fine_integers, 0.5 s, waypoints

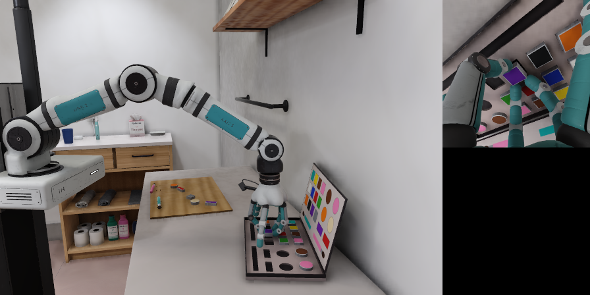R 745 71 32, 0 0 -100, 100 6 0, 27, tips 0 -22 146, 104 -34 137, 12 17 147, -14 17 147, -103 -34 137. Base. Camera 717 -851 474, -12 97 -20, 99 12 -2
74464,7109,3155,21465,22902,-30,2735,0,-2216,14630,10380,-3378,13653,1227,1698,14679,-1362,1717,14682,-10314,-3391,13659,0,0,0

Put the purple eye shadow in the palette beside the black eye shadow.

74485,7153,2543,21463,22903,-18,2331,0,-2032,14481,10432,-3348,13595,1214,1414,14585,-1387,1571,14649,-10312,-3400,13656,19,1,-1
